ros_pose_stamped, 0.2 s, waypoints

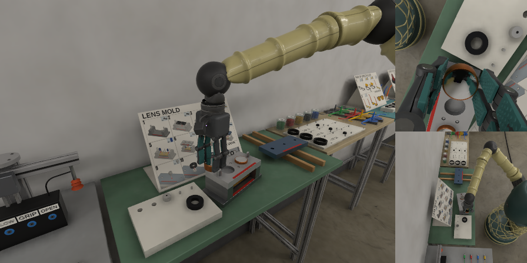R 644 89 176, 0 1 -100, 99 13 1, 47. Camera 264 410 475, 75 -54 -38, -59 -81 -2
pose: {position: {x: 0.6438, y: 0.0886, z: 0.1765}, orientation: {x: -0.661, y: -0.750, z: -0.005, w: 0.002}}
gripper: {position: 0.0465}

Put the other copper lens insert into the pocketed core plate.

pose: {position: {x: 0.6569, y: 0.0413, z: 0.1903}, orientation: {x: -0.661, y: -0.750, z: -0.002, w: 0.000}}
gripper: {position: 0.0347}
